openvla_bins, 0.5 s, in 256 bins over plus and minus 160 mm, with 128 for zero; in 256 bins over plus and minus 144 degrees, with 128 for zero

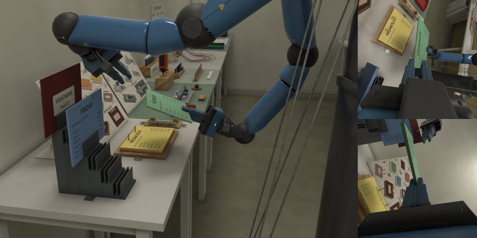R 19 -26 1197, -92 -34 -20, 38 -89 -26, 5. L -160 -124 1044, 48 43 77, 80 -58 -18, 16. Base. Camera 533, 0 -94 -34

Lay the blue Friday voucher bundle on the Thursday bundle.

113 146 159 128 138 120 1 88 140 72 128 127 146 45 128 128 128
